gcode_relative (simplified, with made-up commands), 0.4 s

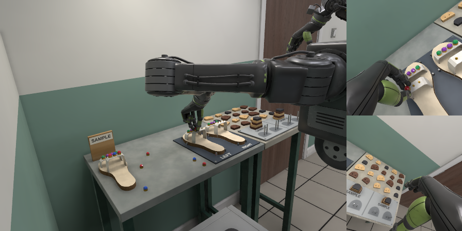R 395 -271 350, 0 0 -100, 100 0 0, 96, tips 15 -12 123, 21 106 124, 4 106 125, -13 107 122, -28 104 102. L 487 234 83, -1 -4 -100, -99 -14 1, 6, tips 15 -36 125, 24 -57 126, 6 -57 125, -10 -42 60, -22 -40 54. Camera -267 688 424, 86 -40 -30, -44 -90 -7

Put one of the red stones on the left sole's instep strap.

T1 G91 G1 X0.3 Y-0.1 Z-0.2
T2 G91 G1 X-0.1 Y0.3 Z2.4 A0.0 B0.0 C0.0 S15.3
T2 M100 (thumb) -0.6 10.6 1.6
T2 M100 (index) 0.8 -9.4 1.1
T2 M100 (middle) 0.0 -7.3 0.4
T2 M100 (ring) 0.3 -0.6 1.2
